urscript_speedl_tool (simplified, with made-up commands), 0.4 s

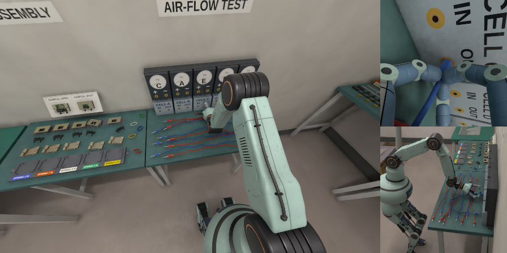R 120 648 643, -5 33 94, 64 -71 29, 3, tips 0 -12 132, 6 3 130, -10 4 132. Base. Head -10 54. Camera 693, 0 81 59, 100 0 0

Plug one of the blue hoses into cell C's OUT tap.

speedl(in_tool([-0.006, -0.005, -0.024, 0.00, 0.00, 0.00]), a=5)
rq_move(255)
set_thumb([0.000, 0.005, -0.003])
set_index([-0.005, -0.002, -0.005])
set_middle([0.005, -0.005, -0.007])
set_base([0.001, 0.000, 0.000])
set_head([0.00, 0.00])
